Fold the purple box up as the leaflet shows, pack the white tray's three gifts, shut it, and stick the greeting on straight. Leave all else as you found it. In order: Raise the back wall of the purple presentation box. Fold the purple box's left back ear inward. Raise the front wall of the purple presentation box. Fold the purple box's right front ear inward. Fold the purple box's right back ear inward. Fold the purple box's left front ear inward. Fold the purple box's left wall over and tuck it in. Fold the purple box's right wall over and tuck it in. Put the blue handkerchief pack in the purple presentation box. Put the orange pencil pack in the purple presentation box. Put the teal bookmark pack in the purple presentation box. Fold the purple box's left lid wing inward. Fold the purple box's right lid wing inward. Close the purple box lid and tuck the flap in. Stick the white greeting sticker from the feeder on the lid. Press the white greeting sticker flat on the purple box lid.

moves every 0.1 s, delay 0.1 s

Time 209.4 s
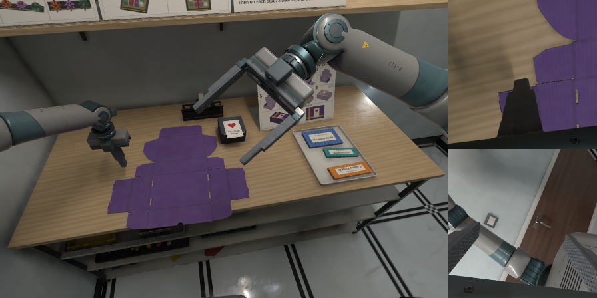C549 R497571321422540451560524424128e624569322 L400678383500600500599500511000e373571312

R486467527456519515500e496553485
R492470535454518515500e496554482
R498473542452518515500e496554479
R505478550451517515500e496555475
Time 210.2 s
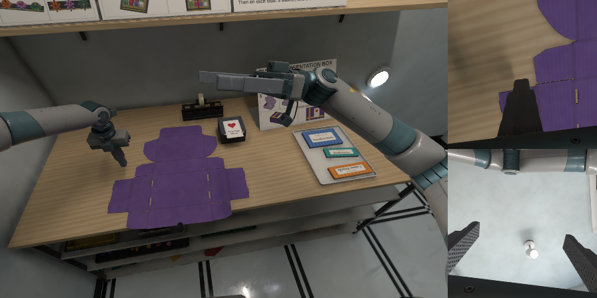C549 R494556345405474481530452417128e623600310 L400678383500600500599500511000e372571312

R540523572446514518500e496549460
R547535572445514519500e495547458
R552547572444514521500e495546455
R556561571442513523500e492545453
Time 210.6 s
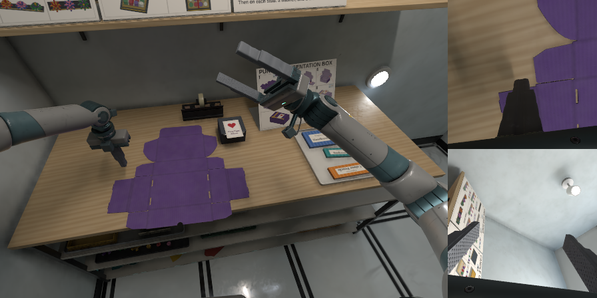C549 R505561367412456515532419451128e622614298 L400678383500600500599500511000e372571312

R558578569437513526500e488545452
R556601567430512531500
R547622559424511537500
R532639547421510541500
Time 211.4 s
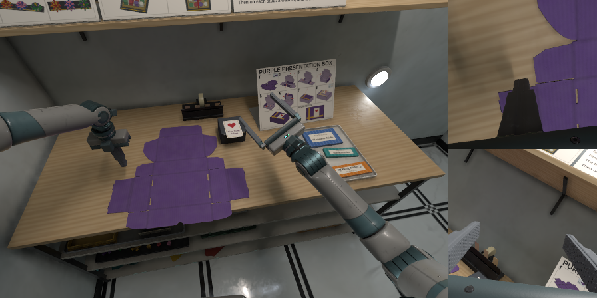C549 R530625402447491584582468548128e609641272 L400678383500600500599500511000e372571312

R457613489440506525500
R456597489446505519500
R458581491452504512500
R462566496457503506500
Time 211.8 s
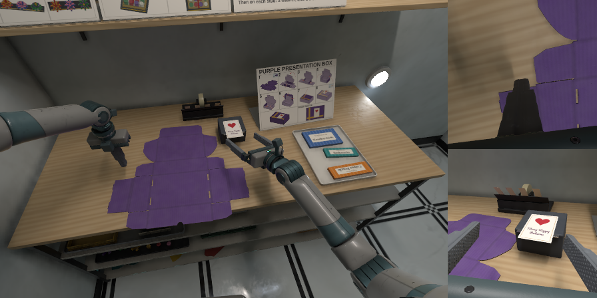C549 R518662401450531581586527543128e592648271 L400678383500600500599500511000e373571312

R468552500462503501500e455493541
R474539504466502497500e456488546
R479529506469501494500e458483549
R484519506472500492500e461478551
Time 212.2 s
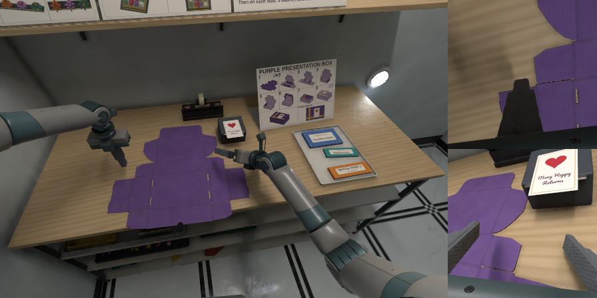C549 R507681401450559563585547524128e579648282 L400678383500600500599500511000e373571312

R486512505474499492500e463475550
R484511501476498492500e465473547
R482508497478497493500e467473543
R480503493479496494500e469473538
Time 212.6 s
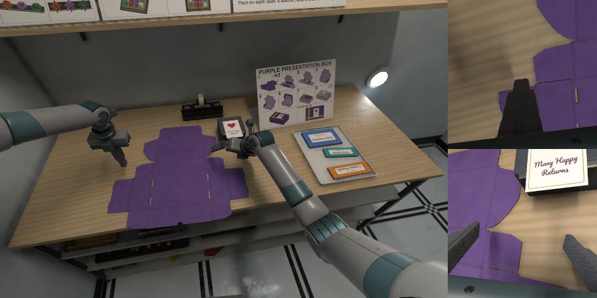C549 R504685404458579544590542510128e568641298 L400678383500600500599500511000e373571312

R481498490481495495500e470474535
R484493489483495494500
R489489488485495493500
R493486487487495491500
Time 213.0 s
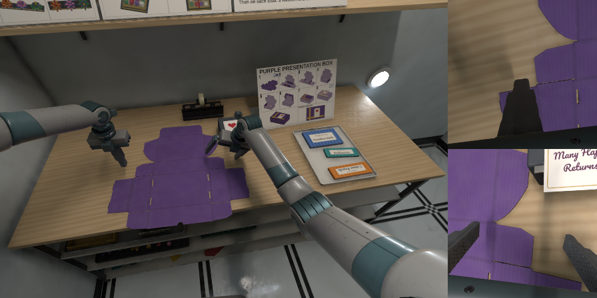C549 R499686401464590524593536505128e560633308 L400678383500600500599500511000e373571312

R495485487488494490500
R496485488490494490500
R497486488491495490500
R498487489492495490500
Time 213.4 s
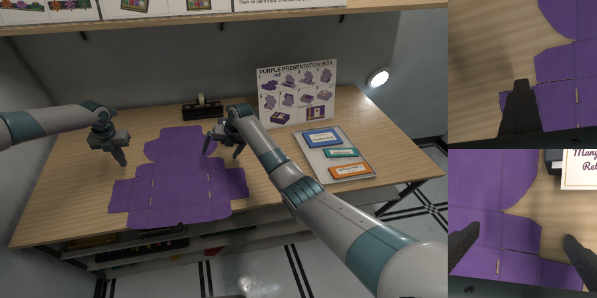C549 R496682398472596510596527507128e554625315 L400678383500600500599500511000e373571312

R499488490494496491500
R500488491495496492500
R500490492496497494500 L501498499
R501492494497498495500
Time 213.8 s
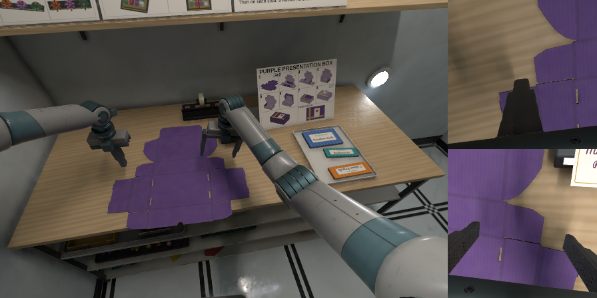C549 R496678395482598502598518509128e550620319 L400678383500600500599500511000e373571312

R501494496
hold
hold
hold
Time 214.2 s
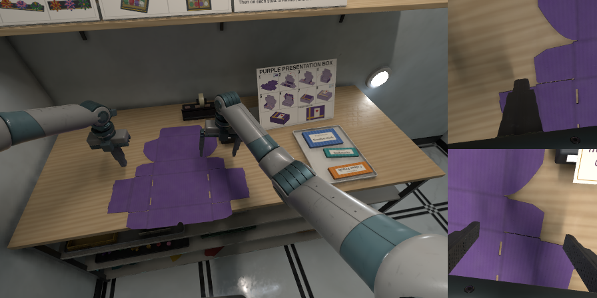C549 R496676394486599499598514511128e548618321 L400678383500600500599500511000e373571312

hold
hold
hold
R502498498
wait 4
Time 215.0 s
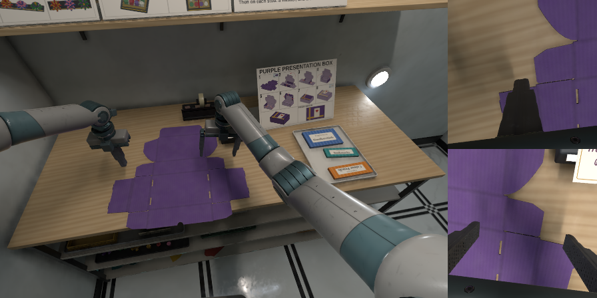C549 R496676393486599499598514511128e548618321 L400678383500600500599500511000e373571312

Le503508501
Le501517496
Le500524493
Le500531490
Le501531490
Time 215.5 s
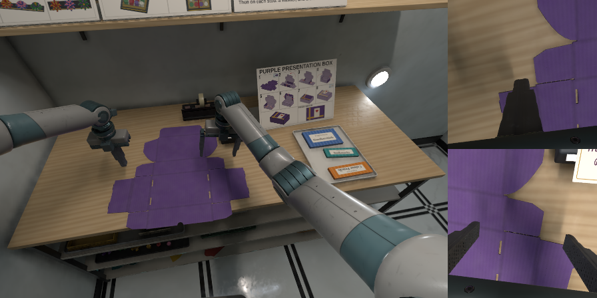C549 R496676393486599499598514511128e548618321 L400678383500600500599500511000e372576309

Le503532490
Le505532491
Le506532491
Le508532492
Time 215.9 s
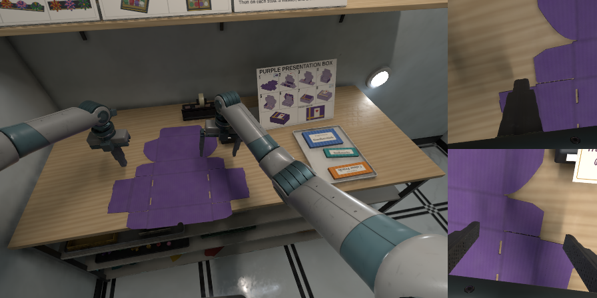C549 R496676393486599499598514511128e549618321 L400678383500600500599500511000e372583307

Le510532492
L501499499e512531493
Le513531493
Le515531494
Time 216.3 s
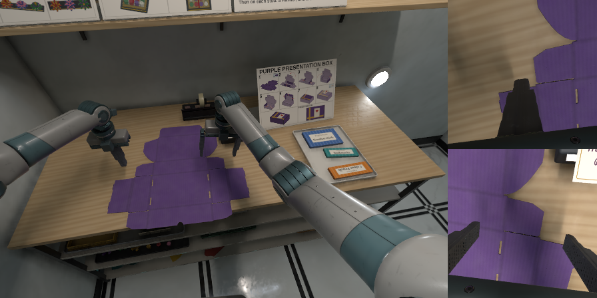C549 R496676393486599499598514511128e549618321 L400678383500600500599500511000e374595303

Le517531495
Le518530495
Le521530496
Le522529497
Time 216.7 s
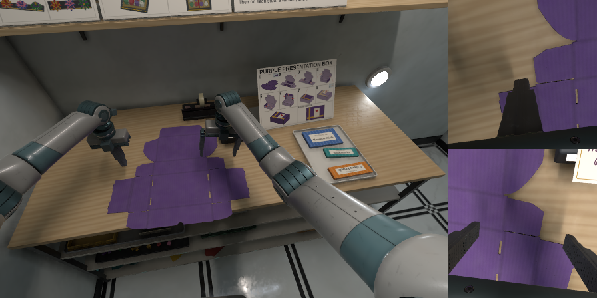C549 R496676393486599499598514511128e548618321 L400677383501600500599499510000e377602301

Le524528497
Le525527498
Le527526499
Le529524500
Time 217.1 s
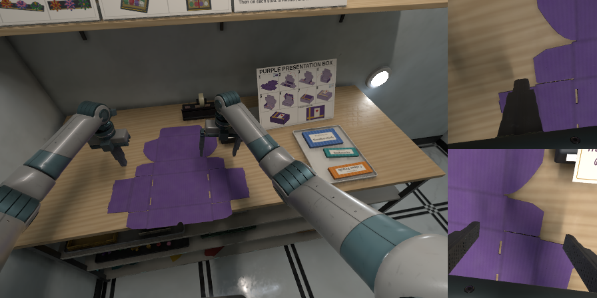C549 R496676393486599499598514511128e548618321 L400677383501600500599499511000e383611299

Le530523501
Le531521502
Le527517502
hold
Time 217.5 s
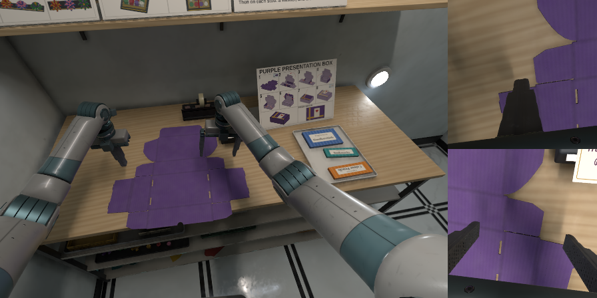C549 R496676393486599499598514511128e548618321 L400677383501600500599499511000e391619298

hold
hold
hold
hold
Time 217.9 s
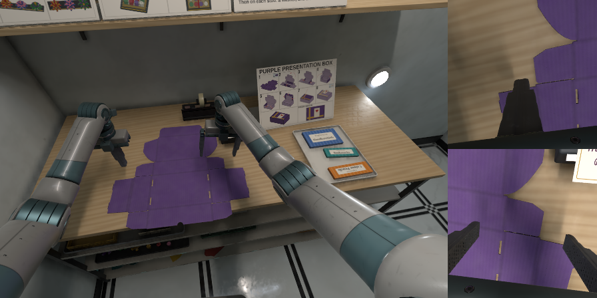C549 R496676393486599499598514511128e548618321 L400678383500600500599500511000e395621298

R502498499500500500462
hold
hold
R501499499
R501502498 L501502498
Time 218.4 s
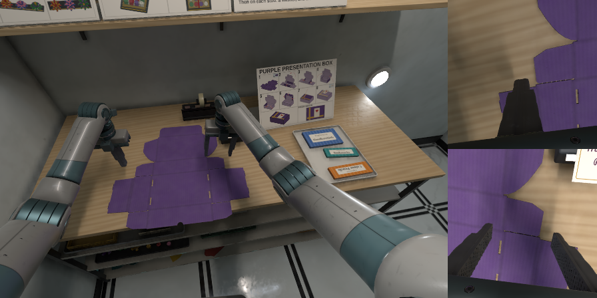C549 R496676393486599499598514511090e548618321 L400678383500600500599500511000e395621299

R500515497 L501514498
R500528496499499500500 L501527497
R500537496 L501536496
R500537496 L501537496
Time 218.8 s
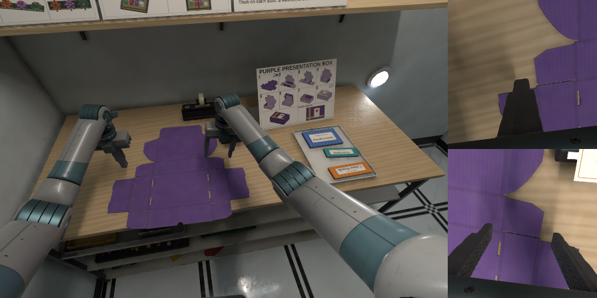C549 R496679393486599499598514511090e548619320 L400681383500600500599500511000e396622298

R500532496 L502532497
R500524497 L502524497
R501514498 L502514498
R500506497 L503506497
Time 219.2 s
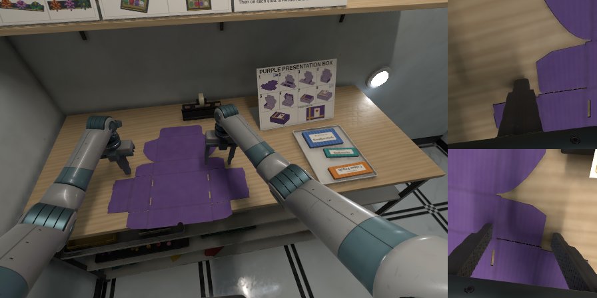C549 R495691392486599497598514512090e546620319 L400692382500600499599500511000e398625297

R495501491 L509502493
R491500484 L514500486500499500500
R491500476500499500500 L514499475500498500500
R495500473500497500500 L511500466500497500500
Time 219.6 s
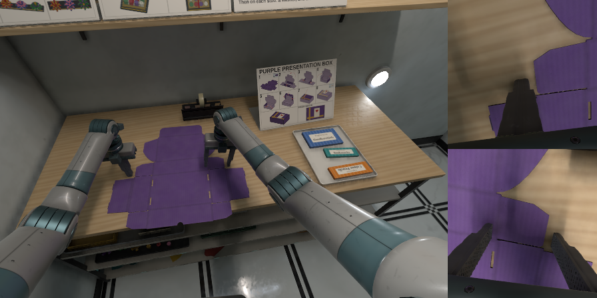C549 R494692390487599498598513512090e546623316 L402694380500600500599500511000e398628293

R499500471500496500500 L507500459500496500500
R502500470500495501500 L506500456500495500500
R502500470499495501500 L505500455500495500500
R502499470499495501500 L505500455499495500500
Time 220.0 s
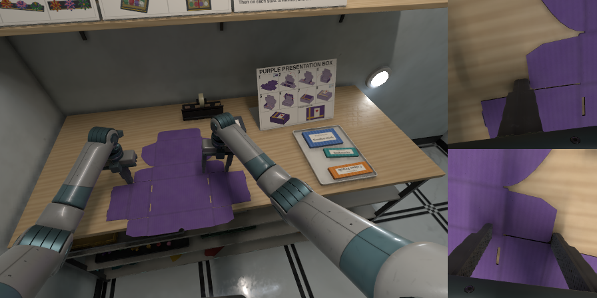C549 R493692382487599498598513516090e549629311 L404694369500600501599500515000e395634282

R502500470499495500500 L505500455499495500500
R502500472499496500500 L505500458499495499500
R502500480 L504500469
R501499488
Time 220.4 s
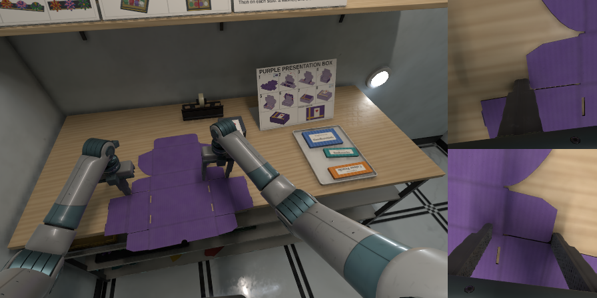C549 R493692374487599497597513521090e551633307 L405694357500600500598500520000e393638273

hold
hold
L501499498
hold
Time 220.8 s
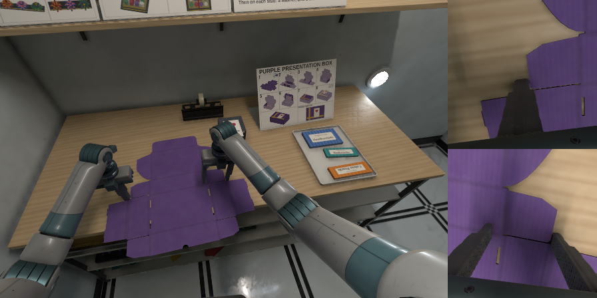C549 R493692372487599496597513521090e552634306 L406694353500600500598500522000e392639270

hold
R497485490504500501500 L501483500500500498500
R492473479509500501500 L500468502501500495500e488489507
R483473459517501501500 L498461507503500489500e479483507
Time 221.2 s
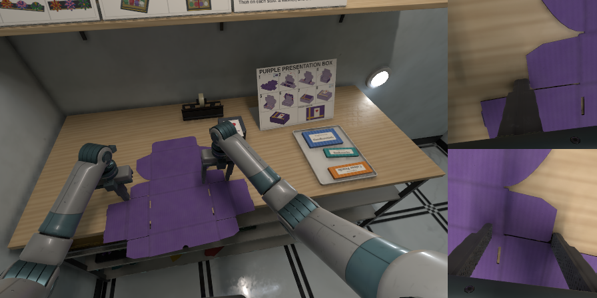C549 R492689370487599499597513522090e553636304 L406691353502600500598498522000e391638270

R476482442523502501500 L497465510504500484500e478483505
R469493428528502502500 L495475513505500479500
R465497422530502503500 L495482515505500477500
R465498420532502503500 L495485516506500476500
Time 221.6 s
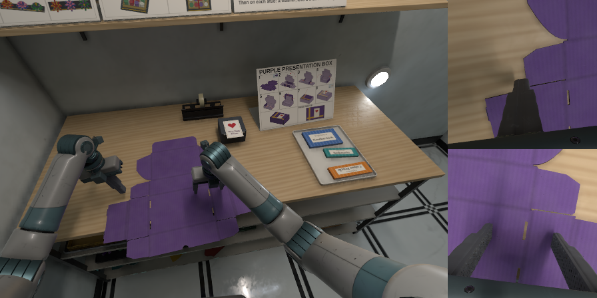C549 R485685355487597522597508523090e556645291 L405682356518598504596482521000e386635271

R465498419532502503500 L495486517506500476500
R464498419532502503500e503524421 L495487516506500476500
R465499421531502503500e500518426 L495487516506500476500
R471507436525501503500 L495488516506500476500
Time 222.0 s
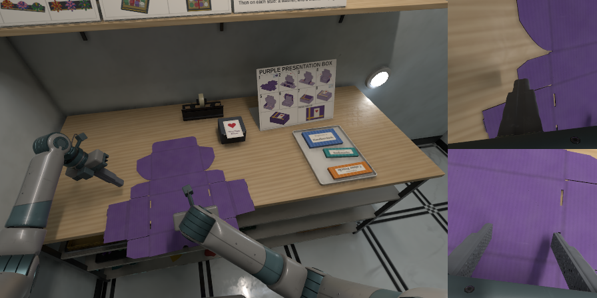C549 R474686331486584553598502522090e558655266 L403679362542590508588457519000e384633273

R479517454518500502500 L496488516506500476500
R489523474511500502500 L496488516506500477500
R496525487 L495489516506499477500
R499523495 L495489516506499477500
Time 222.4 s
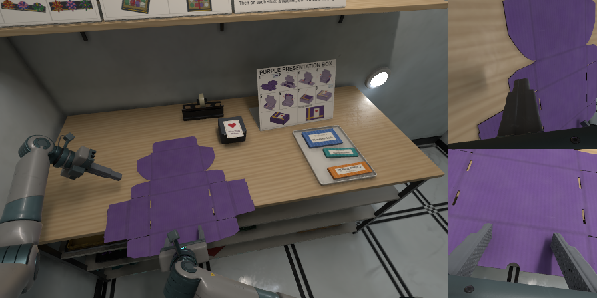C549 R468690317486572568598500521090e558658251 L401675367564576513574435516000e384630277

R500521499 L497490515506499478500
R500516499 L510500514505500484500
L526513512503500491500
L539524511
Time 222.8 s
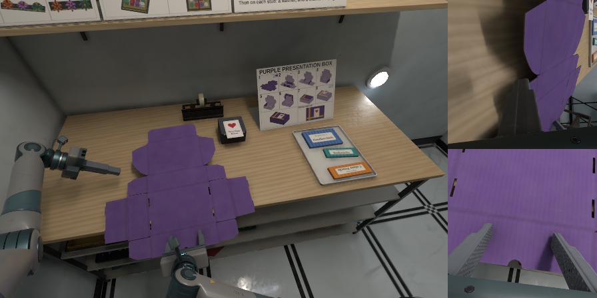C549 R467697317485571569598500521090e559658248 L401674372579559517558419512000e385627283

L546530510
L547531509
R501500500 L546531509
L542529508
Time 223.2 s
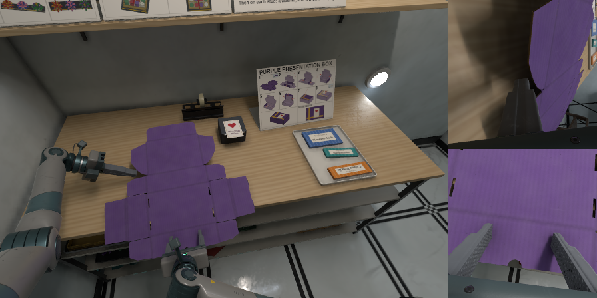C549 R467697317485571569598500521090e559658248 L414683375580557517556418512000e392630286

L535524507
L524516505
L514508502
hold
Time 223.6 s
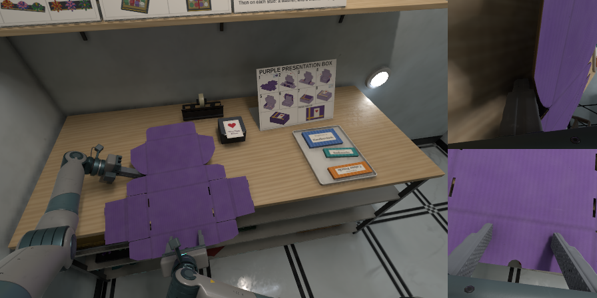C549 R467697317485571569598500521090e559658248 L425690377580557517556418512000e399633287

hold
L501499499
hold
R501497499e500500505
R501486499e499500506
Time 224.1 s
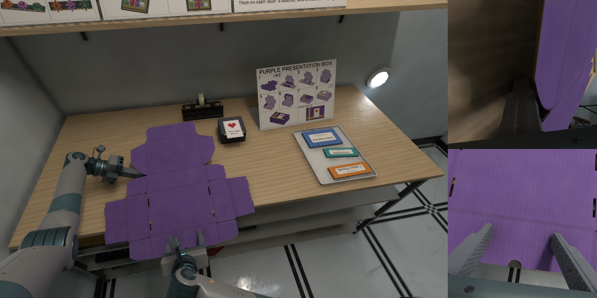C549 R467697317485571569598500521090e559658248 L425691377580558517556418512000e400633287

R500474500e497499507
R496465508501500500500e491498511
R491465520503500501500e486497518
R484471537505500501500e481496527
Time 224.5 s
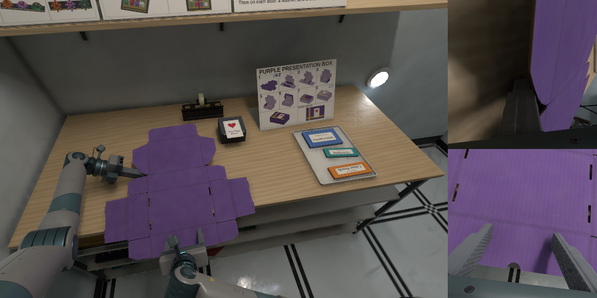C549 R467691317485571569598500521090e558658250 L425691377580558517556418512000e399633287

R479480550507500502500e478494533
R476488558508500502500e477492536
R476496557508500502500e478491535
R482508543
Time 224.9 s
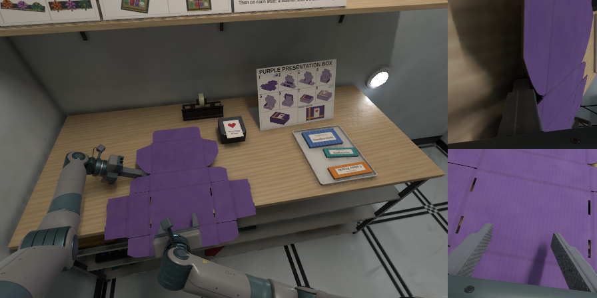C549 R461684330484566573598500521090e552657258 L425691377580558517556418512000e400633287

R489519525504500501500
R496528510
R500531502
R501524499
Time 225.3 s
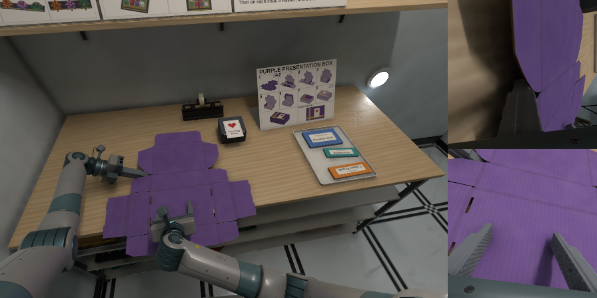C549 R457688341484562577598500521090e548655264 L425691377580558517556418512000e400634287

hold
hold
hold
hold
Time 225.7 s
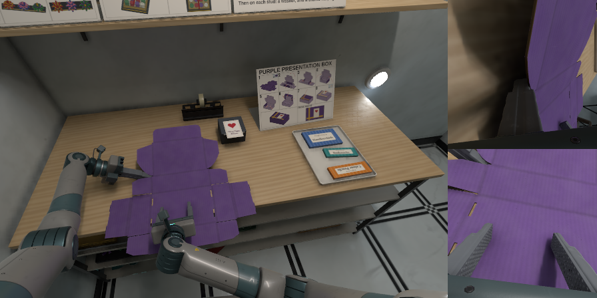C549 R456691343483559579598500521090e548655264 L425691378580558517557418512000e399633288

hold
hold
L508494500493502497500
L515490497486504494500
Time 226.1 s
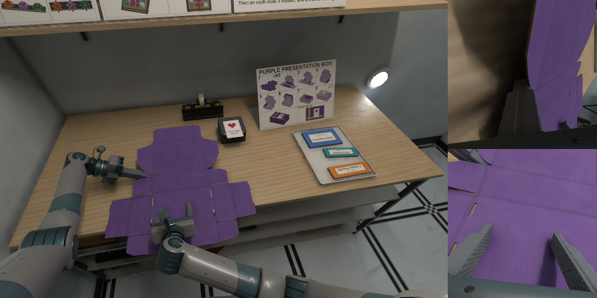C549 R456691343483559579598500521090e548655264 L425691378580558517557418512000e399633288

L519483489481505493500
L519478480482504493500
L517476472490503495500
L515476466499502497500
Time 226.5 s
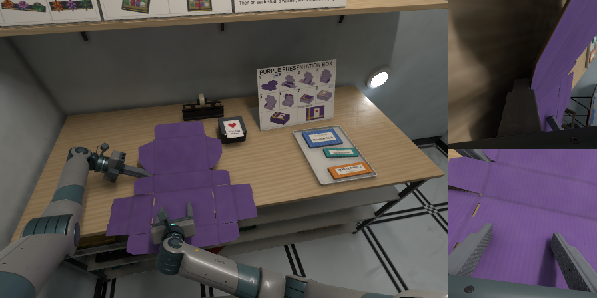C549 R456691342483559579598500521090e548655263 L429687375584555505552418524000e400630292

L514479462508502499500
L515484460513502500500
L514490460515501502500
L513497460513501502500
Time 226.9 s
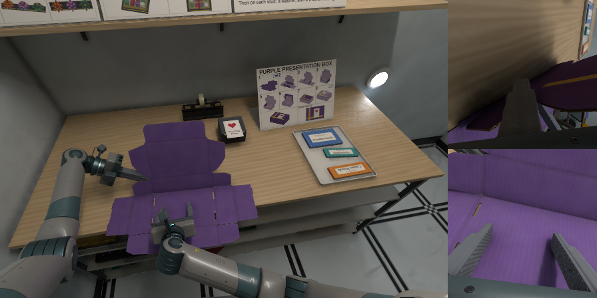C549 R456691343483559579598500521090e548655264 L431681367584554507552417519000e400638281

L513506461509501504500
L513513462504502504500
L512513471501501504500
L508509482499501502500
